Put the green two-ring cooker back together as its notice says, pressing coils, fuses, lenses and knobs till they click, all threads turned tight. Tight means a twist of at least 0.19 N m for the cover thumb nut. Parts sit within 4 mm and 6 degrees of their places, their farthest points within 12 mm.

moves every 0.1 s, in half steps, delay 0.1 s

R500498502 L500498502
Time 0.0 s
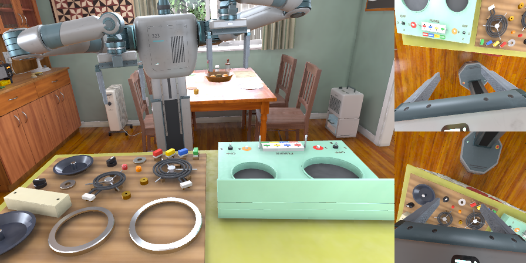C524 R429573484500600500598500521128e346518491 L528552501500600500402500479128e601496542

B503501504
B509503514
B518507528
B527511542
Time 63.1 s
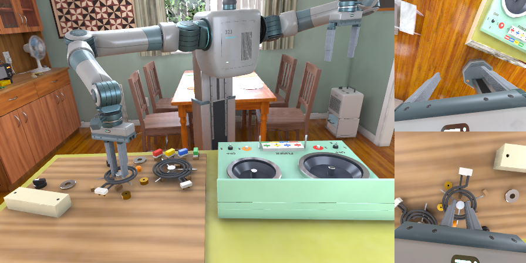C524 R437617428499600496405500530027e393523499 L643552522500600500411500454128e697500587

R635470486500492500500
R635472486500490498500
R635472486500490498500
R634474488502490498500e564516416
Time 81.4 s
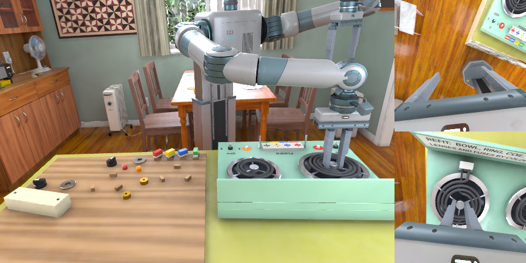C524 R596611416500600500400500507027e516538448 L644552522500600500411500454128e697500587

R495496503
hold
R495496503500500500500
hold
R495496503500500500510
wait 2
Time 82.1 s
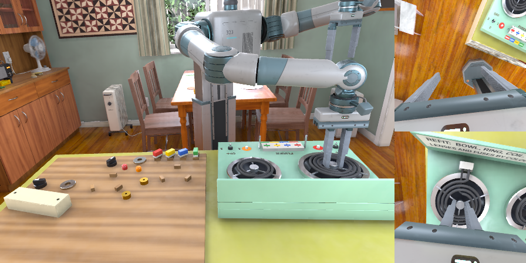C524 R596611416500600499400500508037e516537448 L644552523500600500411500454128e697500587

hold
hold
hold
R498494502
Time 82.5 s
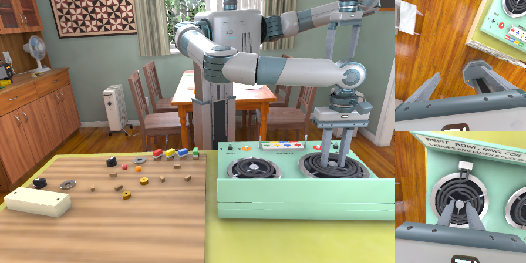C524 R596611417500600499400500508037e516537448 L644552523500600500411500454128e697500587

R498484502500500498500
R496470501
R487460502
R475454502
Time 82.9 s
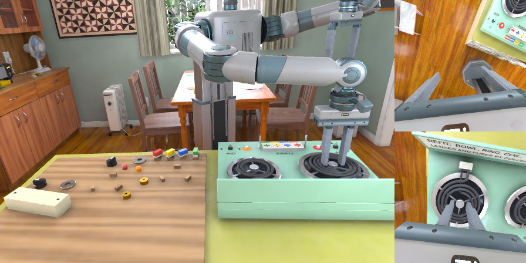C524 R595608417501600499400501507037e514535447 L644552523500600500411500454128e697500587

R448464505
R417478509500502500500
R386488510
R370492513
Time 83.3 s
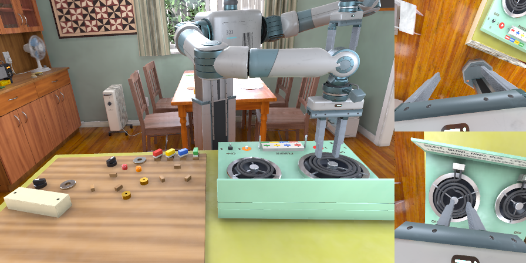C524 R586602417501600499400501508037e501533445 L644552523500600500411500454128e697500587

R361496513502502500500
R359498515
R359500515
R359500515502502500500
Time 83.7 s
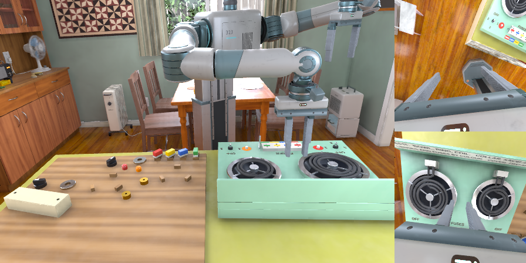C524 R562602419501600499400501509037e476534444 L644552523500600500411500454128e697500587

R359500515502504502500
R359498513
R359498513
R359498513502502500500
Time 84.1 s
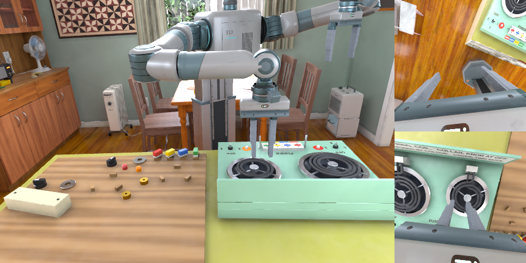C524 R538602421501600499401501511037e453533449 L644552522500600500411500454128e697500587

R361498515502504500500
R361498515
R361498513e396486558
R361500513500504500500e399480563
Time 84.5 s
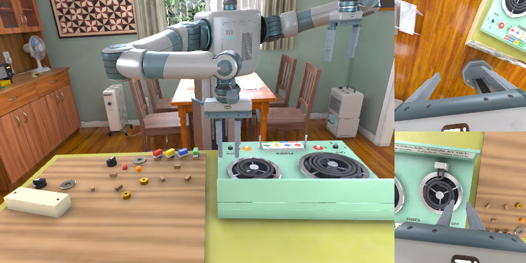C524 R513602423501600499401501512037e432532459 L643552522500600500411500454128e697500587

R363500514
R363498515502504502500
R363496515
R361498515502504502500
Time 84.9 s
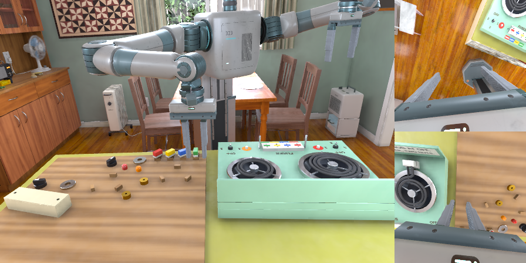C524 R489602424501600500401501514037e414529472 L643552522500600500411500454128e697500587

R361498513
R361498513500504500500
R361498513
R361498513
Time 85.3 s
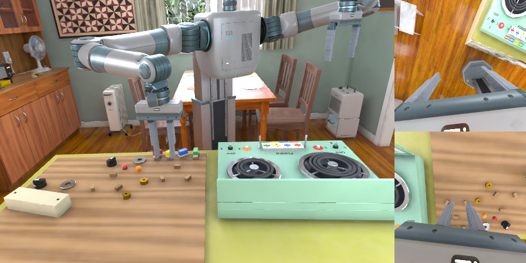C524 R464602426501600500401501516037e401526487 L643552522500600500411500454128e697500587

R363498514500502502500
R363498515500504502500
R363498515
R363496515500504500500
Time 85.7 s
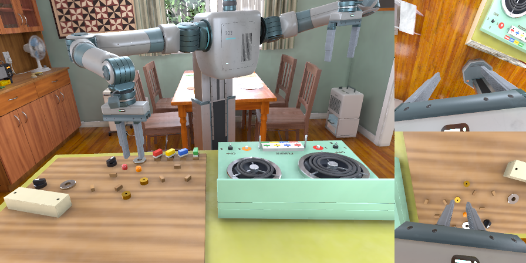C524 R440602428501600500402501518037e392523501 L643552522500600500411500454128e697500587

R363498514
R363500514500502502500
R363506514500502502500
R365512514
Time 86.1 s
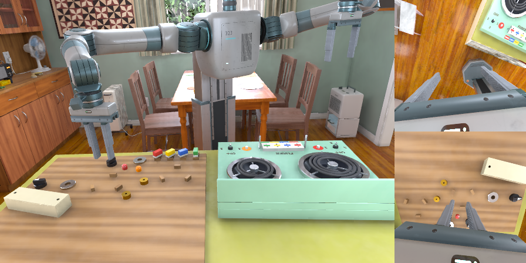C524 R415602430501600500402501519037e388520510 L643551522500600500411500454128e697500587

R367526514500502502500e489498526
R374540513500502502500e493508515
R394560511e500508502
R419576510
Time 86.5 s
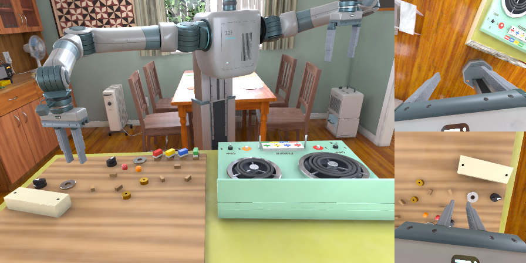C524 R392608432501600500402501521037e387520514 L643551522500600500411500454128e697500587

R450572507
R475554505
R491530504
hold
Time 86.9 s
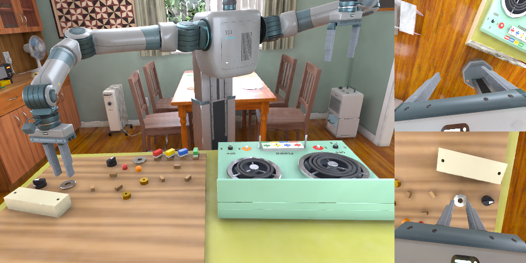C524 R384620432500600501402500521037e388521511 L643552522500600500411500454128e697500587

hold
hold
hold
hold
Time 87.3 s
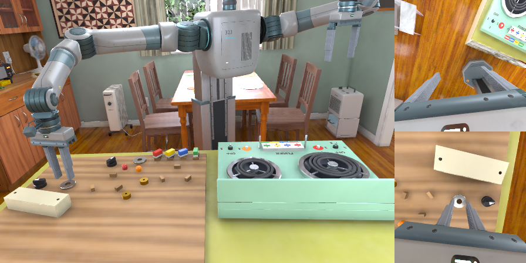C524 R383621432500600500402500521037e388521511 L643552522500600500411500454128e697500587

hold
hold
R506496501
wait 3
R502498502
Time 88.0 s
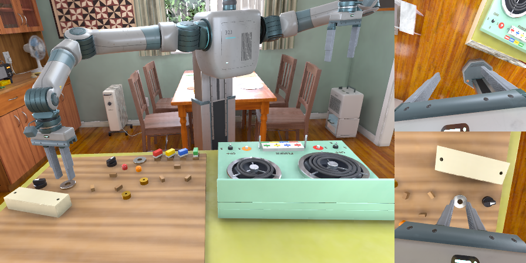C524 R384621432500600500402500521037e388521511 L643552522500600500411500454128e697500587

hold
R502498502500502500527
R502502502
R502508502
R502514502
R502516502
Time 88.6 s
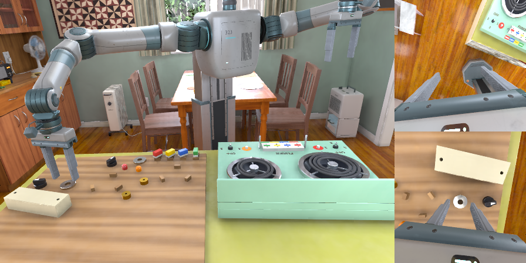C524 R384622432500600500402500521064e388521510 L643552522500600500411500454128e697500587

R502516502
R501516504
R501518504
R500522502
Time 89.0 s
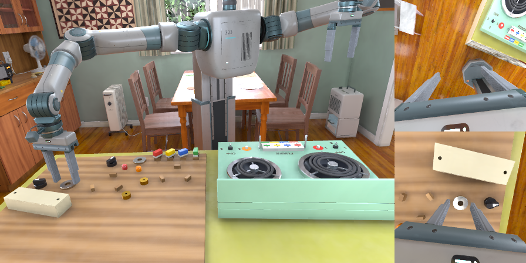C524 R384625432500600500402500522064e388522509 L643552522500600500411500454128e697500587

R500516502
R500508502
hold
hold
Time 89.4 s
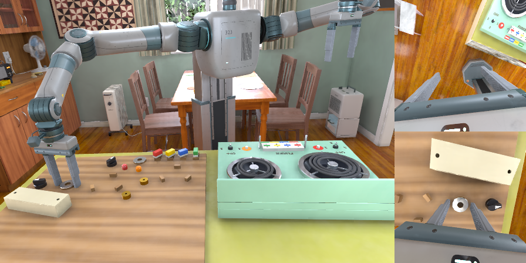C524 R384628432500600501402500522064e389522508 L643552522500600500411500454128e697500587

hold
R502498502498500500460
R502498502498500500460
R502498502500500500460
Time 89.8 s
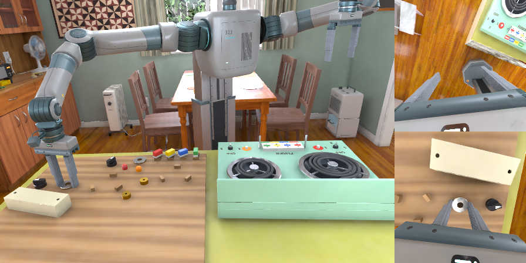C524 R384628432500600500402500522048e389522508 L643552522500600500411500454128e697500587

R499498504500500500490
R500498502500500500490
R500498502500500500490
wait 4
R506484503
R513472504
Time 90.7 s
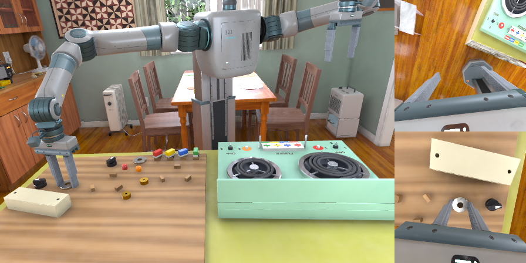C524 R384628432500600500402500522047e389522508 L643552522500600500411500454128e697500587

R539458509
R568452517
R600454520500502500500e489496524
R619458526500504500500
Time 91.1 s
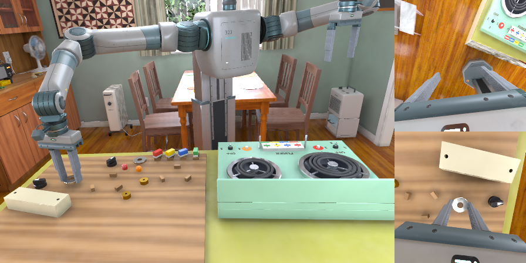C524 R392622434500600500402500522047e387520513 L643551522500600500411500454128e697500587

R631466526
R633472529500504498500
R635476527500506498500
R635478527500506498500
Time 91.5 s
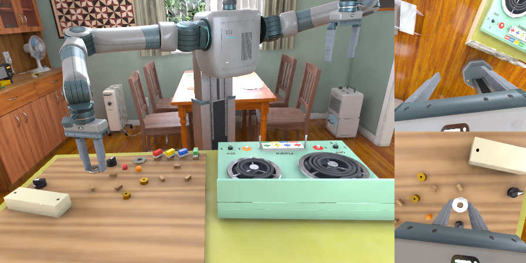C524 R414616438499600500403500524047e387519513 L643552522500600500411500454128e697500587

R635478529500506498500
R637480527500506498500
R637480529502506498500
R637480527
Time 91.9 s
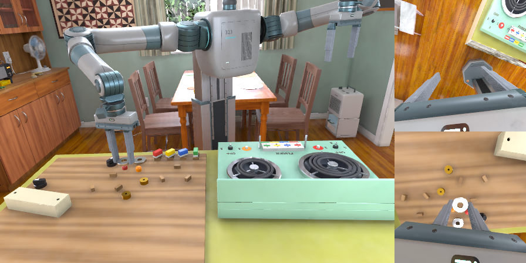C524 R438613443500600499404500528047e390521507 L643552522500600500411500454128e697500587

R635480529500506500500
R635480527500506500500
R635482529500506498500
R637482527500506498500
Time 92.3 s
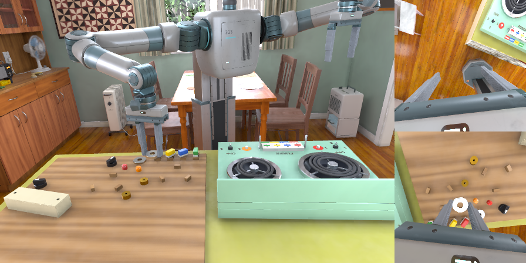C524 R462610447499600500405500531047e396524494 L643552522500600500411500454128e697500587

R635482527500506498500
R635480527e577522402
R635480529500504500500e590518399
R635480529500506500500e600516398
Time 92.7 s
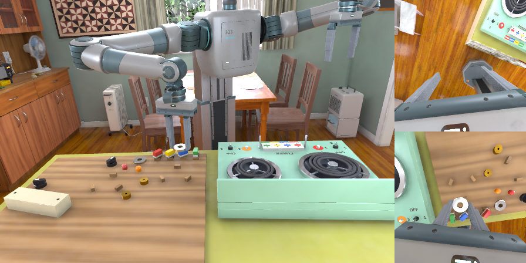C524 R486607452500600500406500534047e409529478 L643552522500600500411500454128e697500587

R637484529e610518400
R635488527500504498500
R627494525500504498500
R616500523
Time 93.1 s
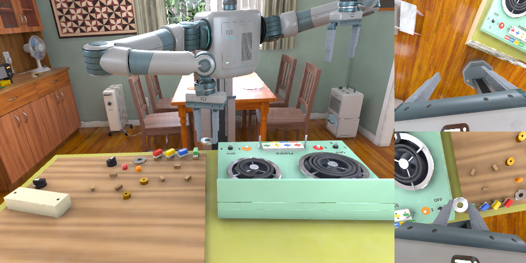C524 R510605457500600500407500537047e428532462 L644552522500600500411500454128e697500587

R586508520
R554514514
R525512509
R509506504
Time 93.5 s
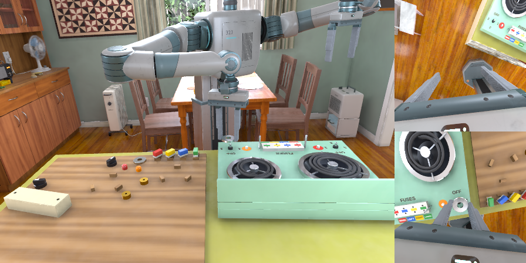C524 R524607459500600500407500538047e440535455 L644552522500600500411500454128e697500587

hold
hold
hold
hold
hold
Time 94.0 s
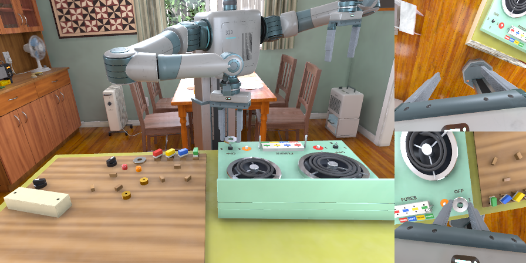C524 R525607459500600500407500538047e440535455 L644552522500600500411500454128e697500587

R498498502
R495498503
hold
hold
hold
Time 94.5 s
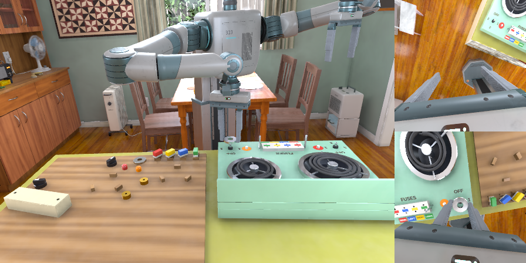C524 R525607460500600500407500538047e440535455 L644552522500600500411500454128e697500587

R500520502
R500538502
R500540502
R500528502e506508499
R500518502
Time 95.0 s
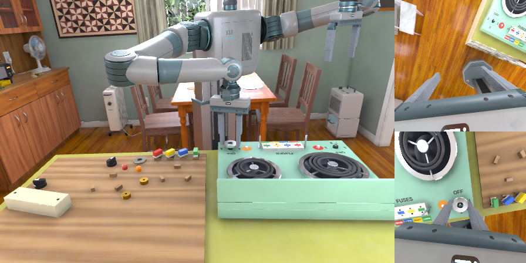C524 R525613460500600500407500538047e440538456 L644552522500600500411500454128e697500587

R499514504
R500508502
R500504502
hold
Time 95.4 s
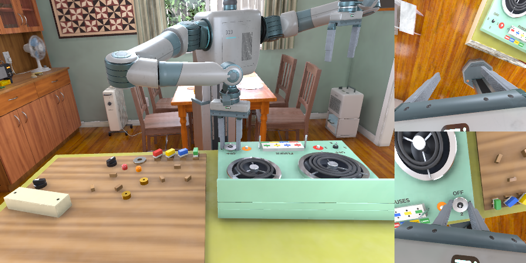C524 R525615460500600500407500538047e440539456 L644552522500600500411500454128e697500587

hold
R500500502500502500517
hold
R500498502
hold
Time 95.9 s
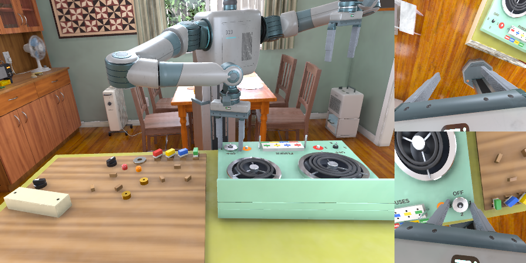C524 R525615460500600500408500539064e440539456 L644552522500600500411500454128e697500587

hold
R500496502
R500490502
R498480502
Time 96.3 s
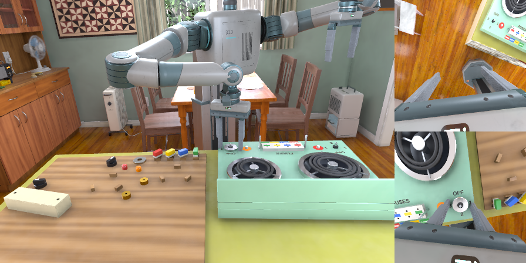C524 R525615460500600500408500539064e440538455 L644552522500600500411500454128e697500587

R486466501
R463456501
R433456500500504500500
R404464501500506500500
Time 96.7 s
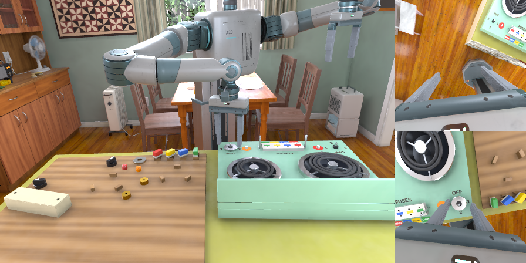C524 R521609459500600500408500539064e434535458 L644552522500600500411500454128e697500587

R382476503500508500500
R371486503500510500500
R369494504500512500500
R370498509500512502500
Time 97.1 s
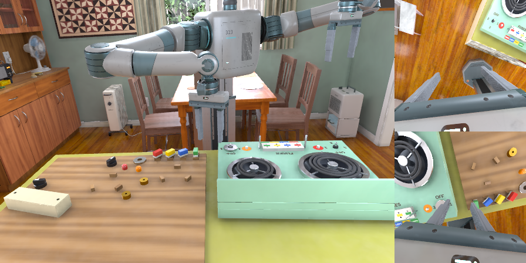C524 R501605459501600500410501543064e414530473 L643552522500600500411500454128e697500587

R370498511500512502500
R371498515500512502500
R370500519500512500500
R372502521500512500500
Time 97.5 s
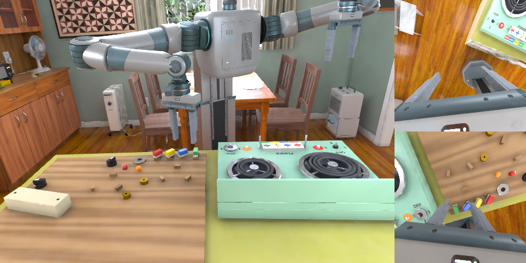C524 R478606461500600500413500550064e397525493 L643552522500600500411500454128e697500587

R371508525500512500500e438470619
R375514526500510502500e448472615
R383522527500510502500e458478606
R393530527500508502500
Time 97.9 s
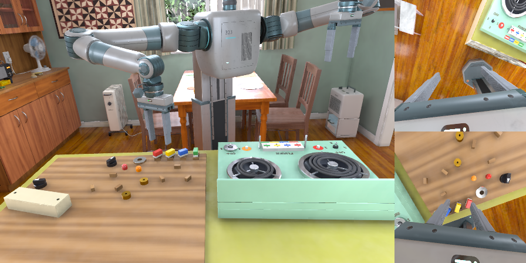C524 R456608464501600500417501556064e387519514 L643552522500600500411500454128e697500587

R412542525
R431552520500504500500
R453554514
R472546507
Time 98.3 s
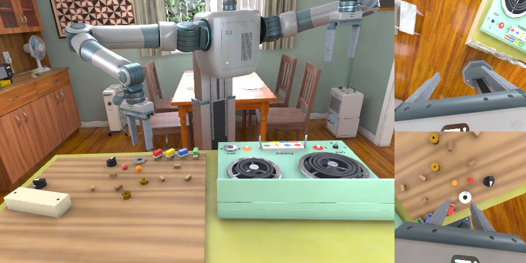C524 R441615468501600500419500559064e384516524 L643551522500600500411500454128e697500587

R489532506
hold
hold
hold
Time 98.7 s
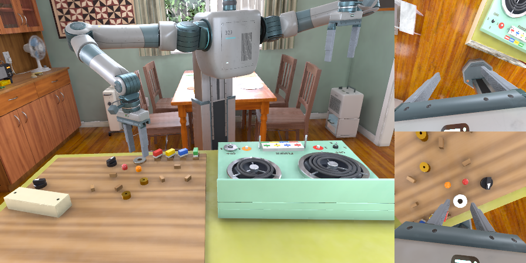C524 R438621469501600500419500559064e384516523 L643552522500600500411500454128e697500587

hold
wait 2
R502498500
hold
hold
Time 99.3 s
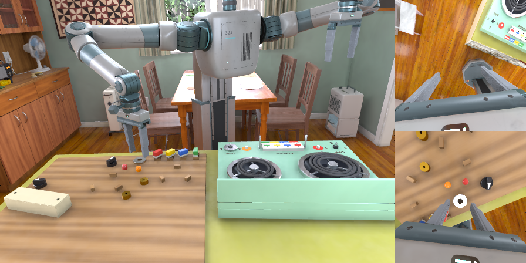C524 R438621468500600500419500559064e384516523 L643552522500600500411500454128e697500587

hold
R500516500
R498532500
R498540500
R500534502
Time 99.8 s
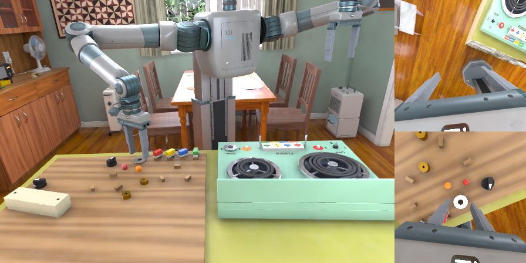C524 R438625468500600500419500559064e385517520 L643552522500600500411500454128e697500587

R502522502
hold
hold
hold
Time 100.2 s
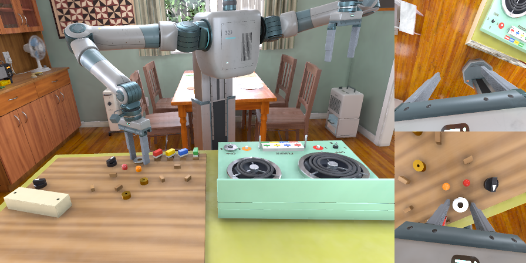C524 R438629468500600500419500559064e385518519 L643552522500600500411500454128e697500587

hold
R500498502500500500460
R500498502500500500460
R500498502500500500460
R500498502500500500490
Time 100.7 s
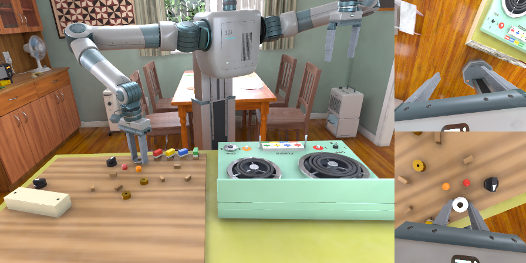C524 R438629468500600500419500559048e385518519 L643552522500600500411500454128e697500587

R500498502500500500490
R502498502500500500490
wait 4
R500484502
R502468502
R506440501e494498523
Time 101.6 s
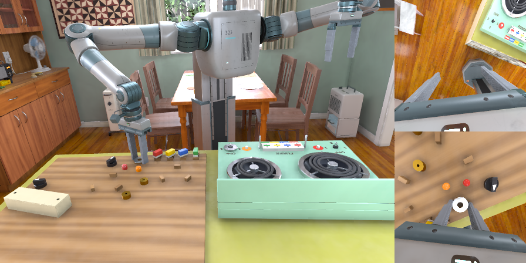C524 R438627468500600500419500559048e385517520 L643552522500600500411500454128e697500587

R514414499e493498525
R534396494e496500513
R555390490e502504488
R578400484e513516454
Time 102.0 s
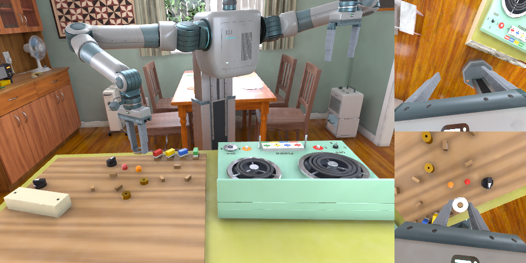C524 R442613467500600500419501559048e384517523 L643551522500600500411500454128e697500587

R597414479
R614436476
R622452476
R629470475
